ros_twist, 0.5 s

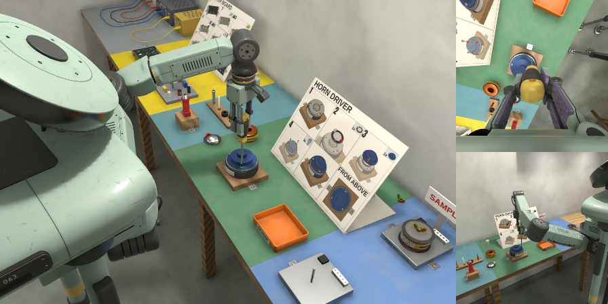R 683 146 229, 0 0 -100, -100 -9 0, 31. Base. Camera -5 -594 924, 51 60 -62, 76 -65 0

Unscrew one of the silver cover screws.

twist: {linear: {x: 0.003, y: -0.002, z: -0.001}, angular: {x: -0.01, y: -0.01, z: 2.06}}
gripper: {position: 0.000}
cmd_vel: {linear: {x: 0.000, y: 0.000}, angular: {z: 0.000}}
